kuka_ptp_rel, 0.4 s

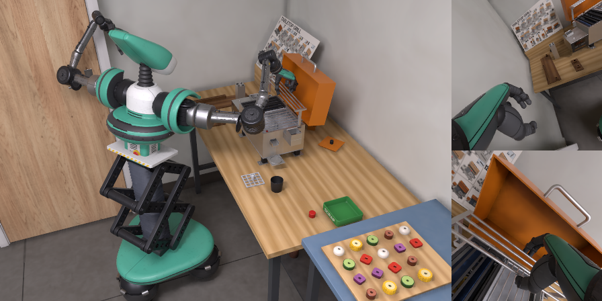R joints 90 76 -54 102 62 -96 52, 524 -448 291, -1 1 -100, 81 -58 -1, 48, tips 15 14 125, 23 77 126, 6 77 125, -10 42 56, -22 42 51. L joints 134 99 -66 121 113 -104 11, 306 367 402, 0 0 -100, -94 34 0, 35, tips 15 -22 124, 24 -72 126, 6 -72 125, -10 -41 66, -22 -39 60. Torso joints 203. Base. Camera -1128 -1292 1265, 66 48 -58, 57 -82 -4

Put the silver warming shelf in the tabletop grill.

R: PTP_REL {A1 -0.33, A2 -0.34, A3 -0.54, A4 0.40, A5 -1.25, A6 -0.37, A7 -0.01}
R: GRIP(33.5)
L: GRIP(35.4)
